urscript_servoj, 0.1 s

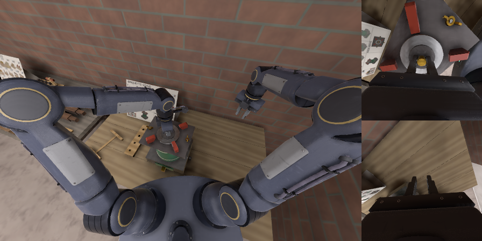R joints -13 15 -28 95 -14 67 43, 427 -344 1106, 0 -1 -100, -79 -61 1, 26. L joints -7 31 33 108 -36 64 -23, 377 40 1058, 0 0 -100, -99 -13 0, 23. Torso joints 586. Base. Camera 45 -5 1592, 60 -4 -80, -6 -100 0
servoj([-0.2218, 0.2547, -0.4891, 1.6661, -0.2464, 1.1738, 0.7549]) # right
rq_move(194) # right
servoj([-0.1232, 0.5383, 0.5734, 1.8853, -0.6294, 1.1189, -0.4074]) # left
rq_move(202) # left
set_torso([0.586])
set_base([0.000, 0.000, 0.0000])

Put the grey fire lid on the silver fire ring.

servoj([-0.1241, 0.5385, 0.5730, 1.8864, -0.6305, 1.1179, -0.4051]) # left
rq_move(172) # left
set_base([0.000, 0.000, 0.0001])
